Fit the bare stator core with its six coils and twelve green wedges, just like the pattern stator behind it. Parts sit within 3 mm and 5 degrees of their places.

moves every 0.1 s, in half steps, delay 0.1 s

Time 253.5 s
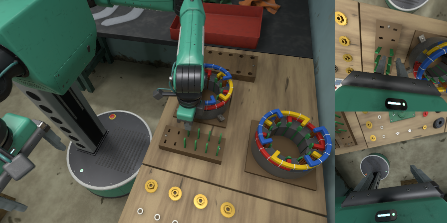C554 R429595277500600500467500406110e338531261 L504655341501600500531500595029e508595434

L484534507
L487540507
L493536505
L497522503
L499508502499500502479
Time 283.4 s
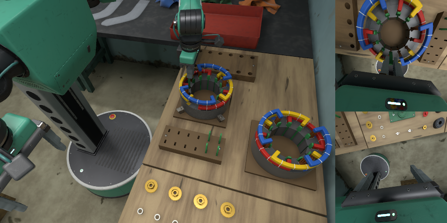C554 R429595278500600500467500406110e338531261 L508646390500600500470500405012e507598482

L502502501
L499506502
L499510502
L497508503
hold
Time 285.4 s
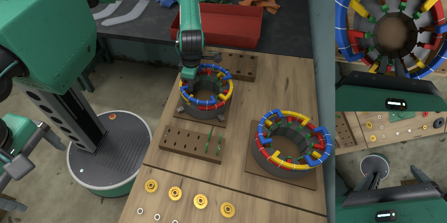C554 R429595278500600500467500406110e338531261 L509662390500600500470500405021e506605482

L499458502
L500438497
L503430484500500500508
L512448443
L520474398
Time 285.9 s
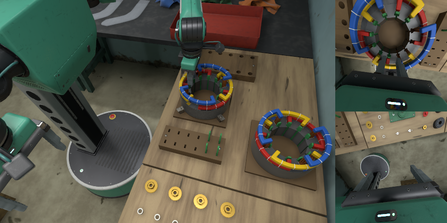C554 R429595278500600500467500406110e338531261 L510649384500600500470500405029e508599477

L525490374
L526496372
L525498376
L524502378
L522512387
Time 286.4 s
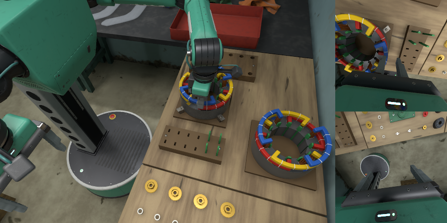C554 R429595277500600500467500406110e338531261 L517648351499600501470500405029e509598443

L520526405
L514534442
L507534472
L502522494
hold
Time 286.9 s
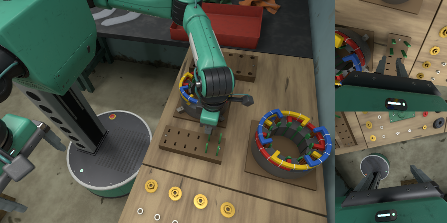C554 R429595278500600500467500406110e338531261 L520655336499600500470500405029e506600428

hold
hold
L508516499
L515534497
L511540499
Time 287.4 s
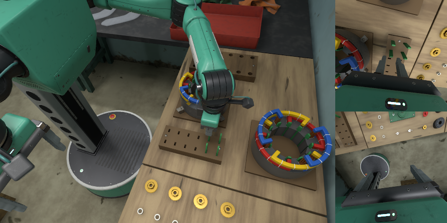C554 R429595277500600500467500406110e338531261 L522659335500600500470500405029e505602427

L504536501
L500522503
L499508504498500499479
hold
L499498502
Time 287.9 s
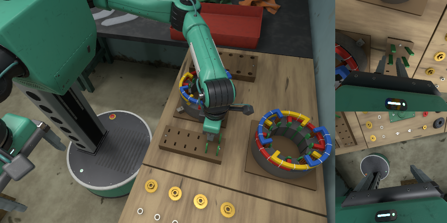C554 R429595277500600500467500406110e338531261 L523664335500600500470500405019e505605427

hold
L499494502
L497480503500500500495
L497462503
L500440503
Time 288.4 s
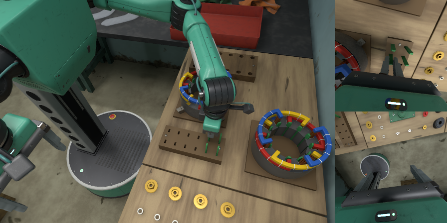C554 R429595277500600500467500406110e338531261 L523662335500600500470500405012e505604427

L500422503
L499400504500496500500
L498390509500490500500
L492392535502480501500
L486412566502472501500
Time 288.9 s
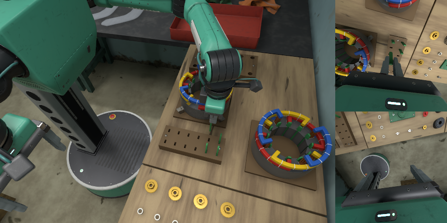C554 R429595277500600500467500406110e338531261 L523638337500600499475500403012e506593428

L482444596500468500500
L478474616500468500500
L476492625502466501500
L478500623500468503500
L476506622500470503500
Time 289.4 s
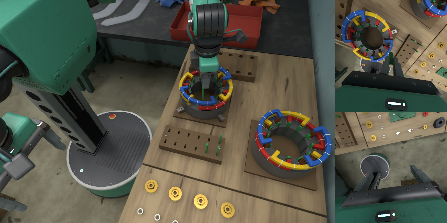C554 R429595278500600500467500406110e338531261 L517628367501600499507499400012e511589458

L472516614502472501500
L471544577502480501500
L472570534
L480566509502498501500
L486546502
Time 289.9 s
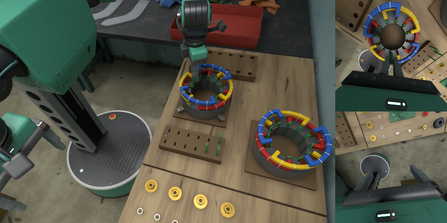C554 R429595278500600500467500406110e338531261 L511639383500600500521500402012e509596475

L492522501
hold
hold
L499498502
hold
L494502501
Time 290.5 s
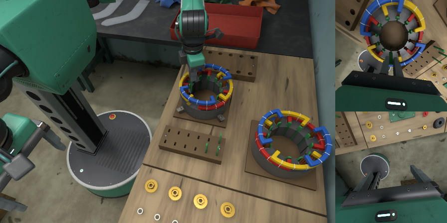C554 R429595277500600500467500406110e338531261 L510642383500600500521500402012e508597475

L492504501
L490506500
L490506500
L493508499
L497510500
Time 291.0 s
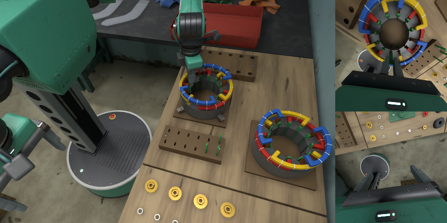C554 R429595277500600500467500406110e338531261 L508644382500600500521500402012e508598474

L500508503
hold
L500500503
L502500504
L502502504
L500504503
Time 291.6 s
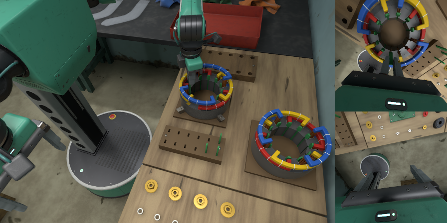C554 R429595277500600500467500406110e338531261 L508646382500600500521500402012e508599475

L499508502
L499508502
L499506502
hold
hold
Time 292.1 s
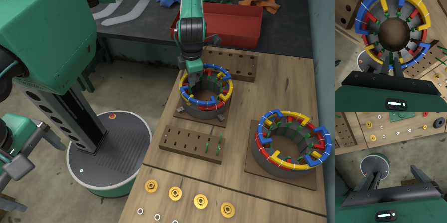C554 R429595277500600500467500406110e338531261 L508648382500600500521500402012e508600475

hold
L499514502
L499532502
L499548502
L499554502
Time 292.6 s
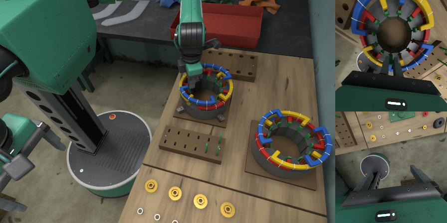C554 R429595277500600500467500406110e338531261 L508654382500600500521500402012e508603475

L497548503
L497534503
L499516502
L499506502500500500510
L499502502500500500509
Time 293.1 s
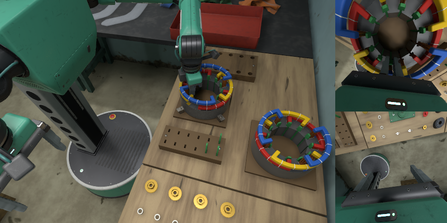C554 R429595278500600500467500406110e338531261 L508662382500600500521500402013e507607475

hold
hold
L499494502
L497480503
L497462503e504478501
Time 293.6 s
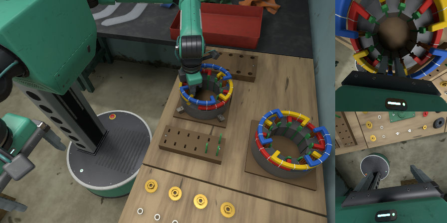C554 R429595277500600500467500406110e338531261 L508662382500600500521500402021e507607475

L500446503e507466498
L501436496e508468491
L505448458500506500500e511478458
L510466418500512500508
L514484393500522500500
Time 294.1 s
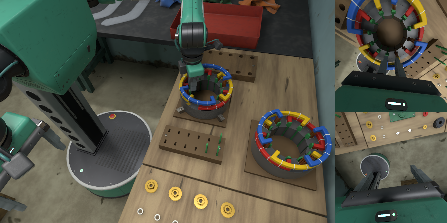C554 R429595278500600500467500406110e338531261 L510648373500600500517500401022e509600466

L515494386500532500500
L515498386498536499500
L514498388498536499500
L515500386498536499500
L515504386498536499500
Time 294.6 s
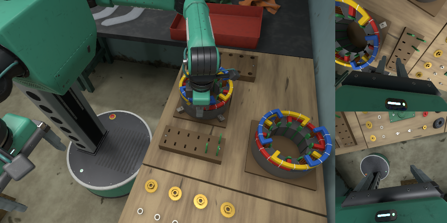C554 R429595278500600500467500406110e338531261 L514648343499600501486501401029e508598435

L514516400498528499500
L512526422497520497500
L508532455497512497500
L504530483
L501520498
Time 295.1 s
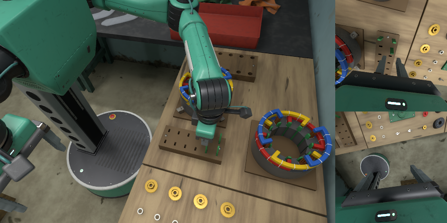C554 R429595277500600500467500406110e338531261 L517654325500600500470500405029e502599417

hold
hold
hold
L506516499
L514532496
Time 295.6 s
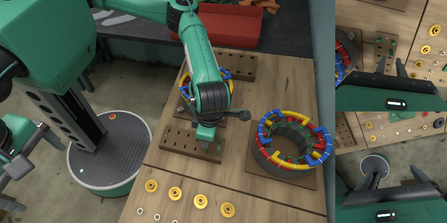C554 R429595277500600500467500406110e338531261 L517656324500600500470500405029e502600416

L511540499
L504536501
L500522503
L499506502500500500479
hold
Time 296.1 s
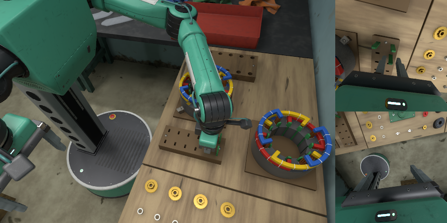C554 R429595277500600500467500406110e338531261 L519664324500600500470500405024e500604415

hold
hold
L500496503
L500480503500500500495
L499458504
L497434503
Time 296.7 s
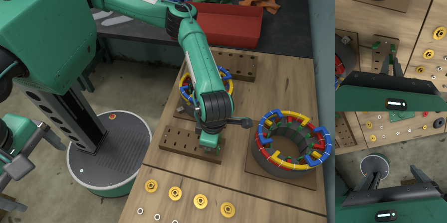C554 R429595277500600500467500406110e338531261 L519660324500600500470500405012e501602415

L497414503500498500500
L498392506500490500500
L499382514500478500500
L496396546500460500500
L495418583500444500500
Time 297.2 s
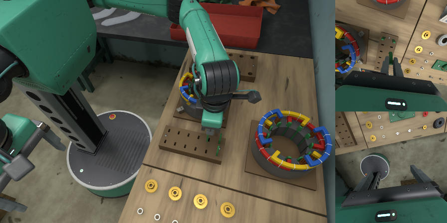C554 R429595277500600500467500406110e338531261 L519634328501600500486500401012e504588419

L494454613500438503500
L494482629500436503500
L493496633502436501500
L490500633502436501500
L488504632502440501500
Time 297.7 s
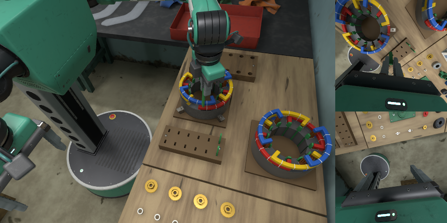C554 R429595278500600500467500406110e338531261 L517627359501600499543499410012e511588451

L489512625502446501500
L486540584500462503500
L481570539500480503500
L482570509
L487550497
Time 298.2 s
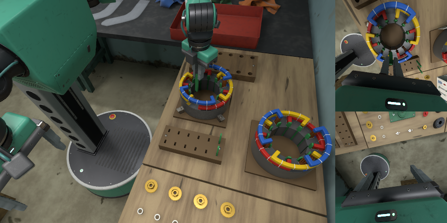C554 R429595278500600500467500406110e338531261 L513639377500600499567500426012e509596469

L493524497
L497506500500500500500
hold
hold
L499500502
L496502499
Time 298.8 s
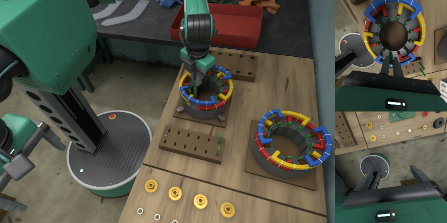C554 R429595277500600500467500406110e338531261 L513642377500600500567500426012e509597469

L494504498
L493506497
L493508497
L494508498
L497508500
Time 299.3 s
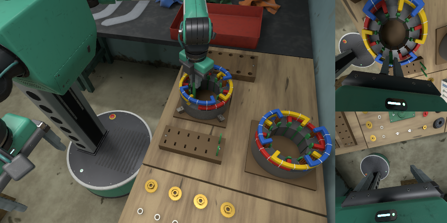C554 R429595277500600500467500406110e338531261 L511644375500600500567500426012e509598468

L500506503
L500504503
L501502506
L501500506
L501502506
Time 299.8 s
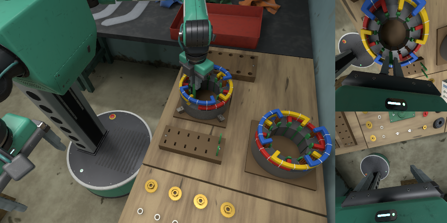C554 R429595277500600500467500406110e338531261 L512646376500600500567500426012e509599468

L500504503
L499508502
L499508502
L499506502
hold
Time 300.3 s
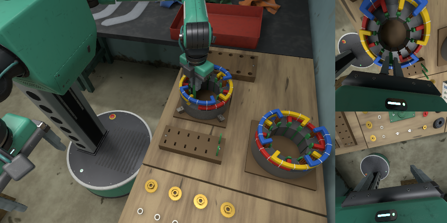C554 R429595277500600500467500406110e338531261 L512648376500600500567500426012e509600468

hold
hold
L497514503
L497532503
L497548503
L499554502
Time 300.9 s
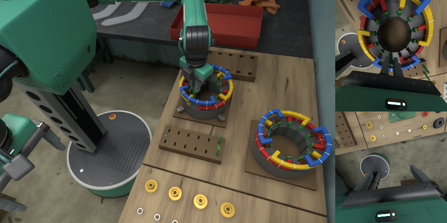C554 R429595277500600500467500406110e338531261 L512651376500600500567500426012e509602468

L499548502
L499534502
L497516503
L497506503500500500510
L499500502500500500509
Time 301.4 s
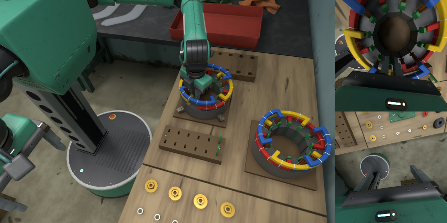C554 R429595277500600500467500406110e338531261 L512662376500600500567500426012e508608468

hold
hold
L499496504
L499480504
L499462502
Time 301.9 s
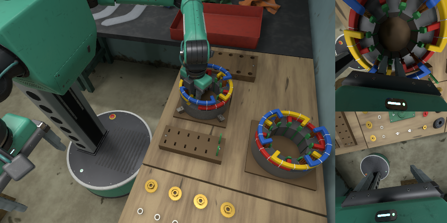C554 R429595277500600500467500406110e338531261 L512662376500600500567500426021e508607468

L499442502
L502434494500504500500
L517448460500520500500
L533470421500540500508
L540488399500562500500
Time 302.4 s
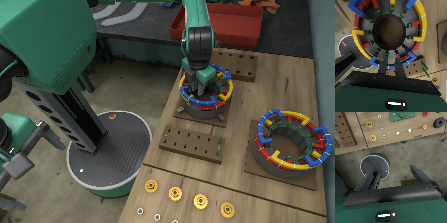C554 R429595278500600500467500406110e338531261 L514649370500600500560500420024e509601464

L541494395498578499500
L540498396498586499500
L540502399498586499500
L536514408497576497500
L532528423497560497500
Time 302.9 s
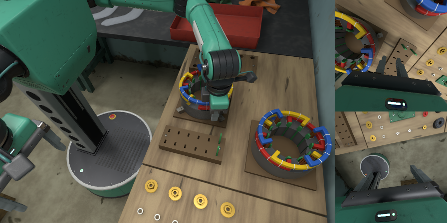C554 R429595277500600500467500406110e338531261 L526649340499600501486500401029e507597430

L519532454498536499500
L509532479498516499500
L503520497
hold
hold
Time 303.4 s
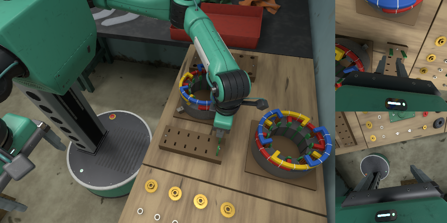C554 R429595278500600500467500406110e338531261 L529655333500600500470500405029e504599423

hold
L508516499
L515534497
L511540499
L504536501
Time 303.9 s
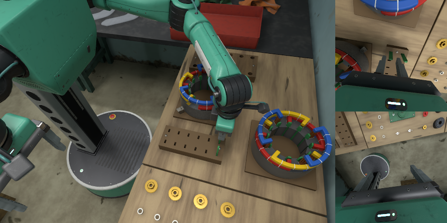C554 R429595277500600500467500406110e338531261 L531660332500600500470500405029e504601421

L500522503
L497508503498500499479
hold
hold
hold
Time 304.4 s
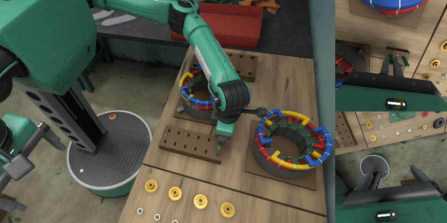C554 R429595277500600500467500406110e338531261 L532664332500600500470500405012e503603421

L500494503
L500480503500500500495
L499460502
L499436502
L497416503500498500500
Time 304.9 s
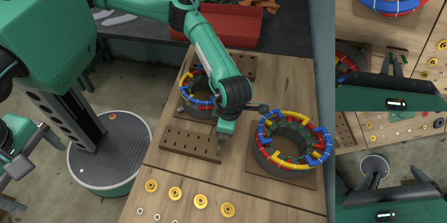C554 R429595277500600500467500406110e338531261 L532659332500600500470500405012e503601421

L498396506500482500500
L497386510502462501500
L491394534502436501500
L482420560502418501500
L478450588500410500500
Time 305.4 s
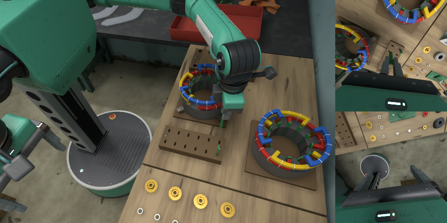C554 R429595277500600500467500406110e338531261 L530633337500600500505500400012e506589424

L474474602502408501500
L470492607500408503500
L470498607500408503500
L469504609502410501500
L469512606502418501500
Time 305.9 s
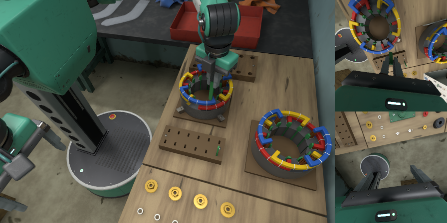C554 R429595278500600500467500406110e338531261 L524628363501600499578499437012e511588451

L475542570502442501500
L482570529500468503500
L487570500
L493546492
L495522496500500500500
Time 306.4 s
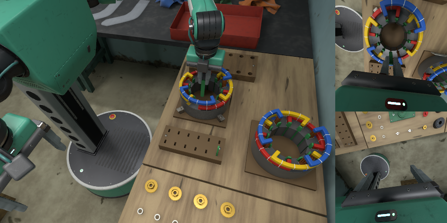C554 R430595277500600500467500406110e338531261 L519640373500600500595500469012e510596466

hold
L497500503
hold
hold
hold
L500498500
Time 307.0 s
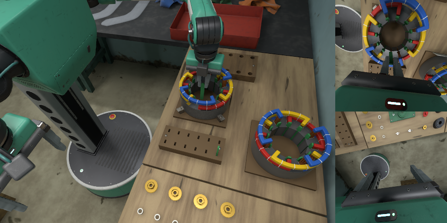C554 R429595277500600500467500406110e338531261 L518642373500600500595500469012e510597465

L498502496
L498506493
L498506493
L498506496
L498508499
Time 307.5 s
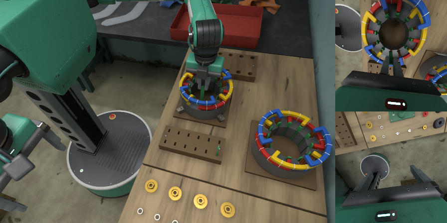C554 R429595277500600500467500406110e338531261 L518644371500600500595500469012e510598463

L499508502
L500504503
L499502504
L499500507
L499500507
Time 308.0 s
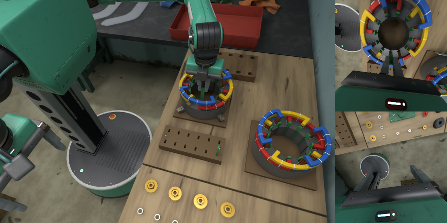C554 R429595277500600500467500406110e338531261 L518646371500600500595500469012e510599463

L499504504
L499508502
L499508502
L499506502
hold
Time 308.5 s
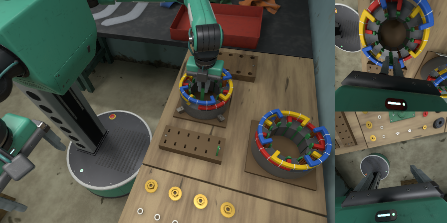C554 R429595277500600500467500406110e338531261 L518647371500600500595500469012e510600464

hold
hold
L499516502
L499534502
L497548503
L497552503
